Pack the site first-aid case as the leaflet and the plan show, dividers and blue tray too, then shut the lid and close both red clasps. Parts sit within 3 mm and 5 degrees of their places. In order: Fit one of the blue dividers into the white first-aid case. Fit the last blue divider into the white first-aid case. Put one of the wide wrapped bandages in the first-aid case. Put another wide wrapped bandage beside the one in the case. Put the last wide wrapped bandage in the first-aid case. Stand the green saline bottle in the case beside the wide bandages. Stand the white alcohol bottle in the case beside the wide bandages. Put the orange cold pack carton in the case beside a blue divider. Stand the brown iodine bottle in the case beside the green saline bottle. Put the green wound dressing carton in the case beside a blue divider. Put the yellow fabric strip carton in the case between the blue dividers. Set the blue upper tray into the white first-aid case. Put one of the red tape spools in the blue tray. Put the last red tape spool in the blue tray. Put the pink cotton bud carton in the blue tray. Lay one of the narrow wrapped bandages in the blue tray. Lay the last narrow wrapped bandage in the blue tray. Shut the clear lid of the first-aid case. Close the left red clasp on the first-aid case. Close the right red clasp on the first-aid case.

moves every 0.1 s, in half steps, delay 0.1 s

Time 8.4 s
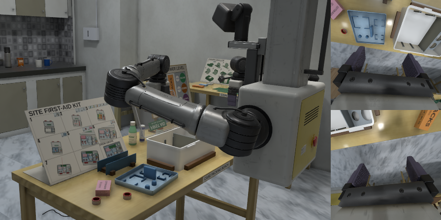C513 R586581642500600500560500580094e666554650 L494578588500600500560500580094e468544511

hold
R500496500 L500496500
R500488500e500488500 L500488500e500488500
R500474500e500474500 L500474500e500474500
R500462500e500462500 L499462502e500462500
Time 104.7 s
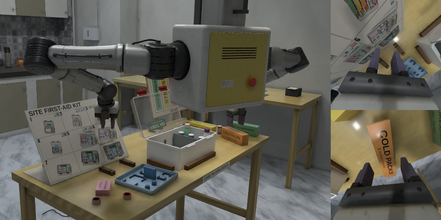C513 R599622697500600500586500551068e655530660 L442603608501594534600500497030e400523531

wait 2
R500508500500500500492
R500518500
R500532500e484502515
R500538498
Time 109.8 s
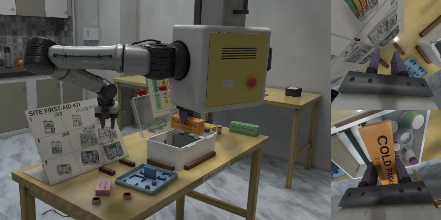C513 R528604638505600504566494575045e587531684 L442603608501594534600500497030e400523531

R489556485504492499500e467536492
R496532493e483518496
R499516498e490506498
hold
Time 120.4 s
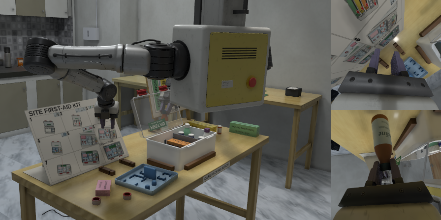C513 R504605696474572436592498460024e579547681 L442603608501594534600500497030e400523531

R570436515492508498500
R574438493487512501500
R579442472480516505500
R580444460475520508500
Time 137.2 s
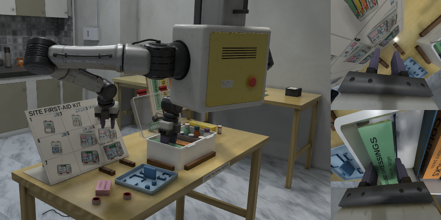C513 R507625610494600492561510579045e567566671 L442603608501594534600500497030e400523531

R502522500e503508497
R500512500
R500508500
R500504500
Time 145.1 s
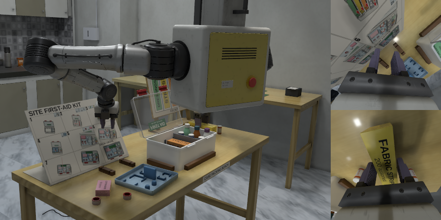C513 R557633727500600500567500574053e611548679 L442603608501594534600500497030e400523531

R500500500500500500493
hold
R500500500500500500493
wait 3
R500496500
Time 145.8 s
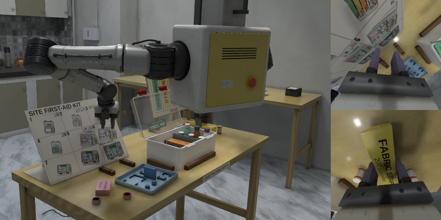C513 R557633728499600500567500574045e611548679 L442603608501594534600500497030e400523531

R501488496
R501474486
R503462472498498501500
R505448454497498503500
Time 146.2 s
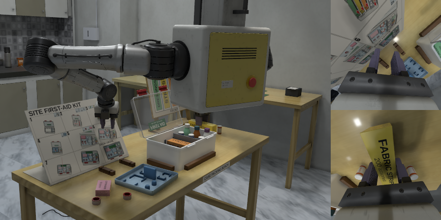C513 R557629725499600500567500574045e613547679 L442603608501594534600500497030e400523531

R506436435497498505500e563460489
R507430421496498507500e567456486
R507428415494498509500
R508428411494496509500
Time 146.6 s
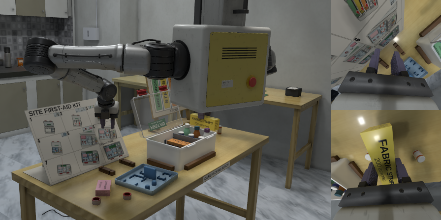C513 R558616712495600498566504575045e625539677 L442603608501594534600500497030e400523531

R506428411494496507500
R498436409497498505500
R488446408497498503500
R474460407
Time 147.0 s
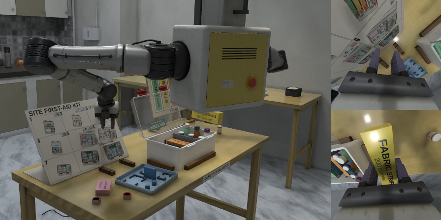C513 R559602693491599496564509576045e637533673 L442603608501594534600500497030e400523531

R459474406e481494510
R447486405499498498500
R441490405501498496500
R440494403501500496500
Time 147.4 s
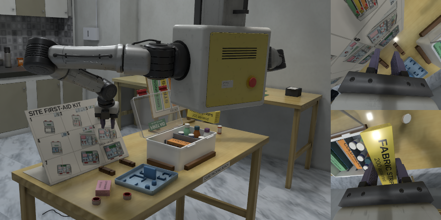C513 R550597674492600495563509577045e635532674 L442603608501594534600500497030e400523531

R440494403501500496500
R440494403e408510529
R439492405501498496500
R441492405501498496500
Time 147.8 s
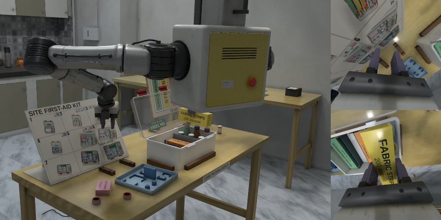C513 R537596654494600496563507577045e619535680 L442603608501594534600500497030e400523531

R441494405501500496500
R443498408501500496500
R445506412501498496500
R452526426501498496500
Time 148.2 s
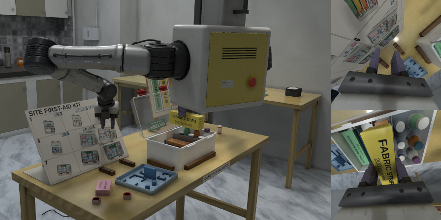C513 R525595634497600498563503577045e595539683 L442603608501594534600500497030e400523531

R461548443501498496500e417538486
R472570462502498499500e445546482
R481580477502496499500e466550481
R491574487e483546484
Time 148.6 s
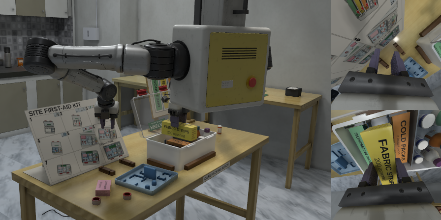C513 R518607623499600499562501578045e577547680 L442603608501594534600500497030e400523531

R494558492e491534487
R499534498
R498516500
hold
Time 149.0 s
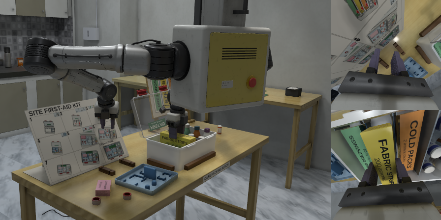C513 R517617622500600500561500579045e575555678 L442603608501594534600500497030e400523531

hold
hold
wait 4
R500508500502500500500
R500518502
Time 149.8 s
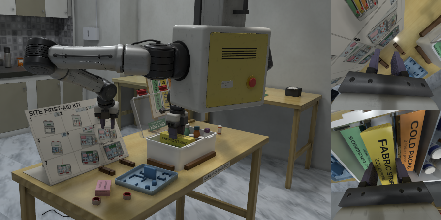C513 R516618622500600500561500579045e575555678 L442603608501594534600500497030e400523531

R500532500
R500540500
R500542500
R500540500
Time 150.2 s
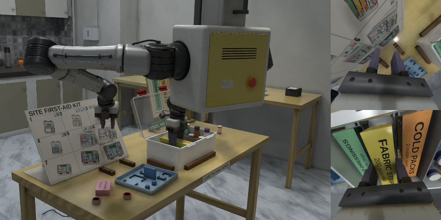C513 R516625622500600500561500579045e575559676 L442603608501594534600500497030e400523531

R500532500
R500524500
R500512500
R500508500
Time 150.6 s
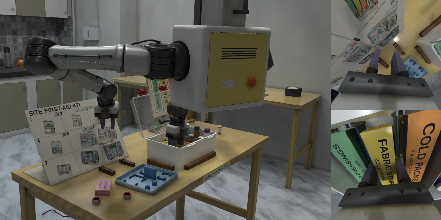C513 R516631622500600500561500579045e575563675 L442603608501594534600500497030e400523531

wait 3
R500500500500500500510
R500500500500500500505
hold
hold
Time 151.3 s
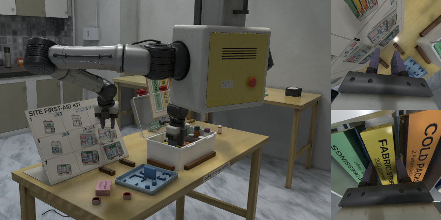C513 R516632622500600500561500579045e575563674 L442603608501594534600500497030e400523531

hold
hold
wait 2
R500500500500500500493
hold
